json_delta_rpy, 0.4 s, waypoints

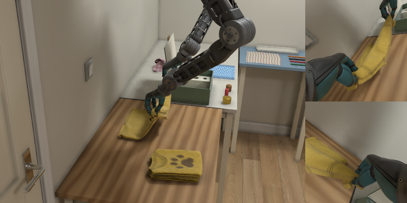R 130 -195 167, 0 0 -100, 100 0 0, 0, tips 14 40 125, 22 49 125, 5 50 126, -12 47 122. L 144 169 169, 0 0 -100, -82 57 0, 0, tips 10 -47 121, 23 -54 124, 4 -61 126, -12 -53 122. Base. Camera -72 1683 965, 14 -89 -44, -99 -16 2

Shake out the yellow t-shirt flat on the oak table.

{"right": {"position": {"x": 0.0, "y": 0.0, "z": 1.0}, "thumb": {"thumb_x": 6.5, "thumb_y": 39.9, "thumb_z": -23.1}, "index": {"index_x": -4.5, "index_y": -24.0, "index_z": -12.6}, "middle": {"middle_x": -0.1, "middle_y": -14.0, "middle_z": -7.9}, "ring": {"ring_x": 0.0, "ring_y": 0.7, "ring_z": 0.0}}, "left": {"position": {"x": 0.4, "y": 0.2, "z": 1.1}, "thumb": {"thumb_x": 10.0, "thumb_y": -28.1, "thumb_z": -16.2}, "index": {"index_x": -3.1, "index_y": 18.0, "index_z": -8.7}, "middle": {"middle_x": 0.9, "middle_y": 13.9, "middle_z": -6.1}, "ring": {"ring_x": 0.0, "ring_y": -0.5, "ring_z": -0.1}}}
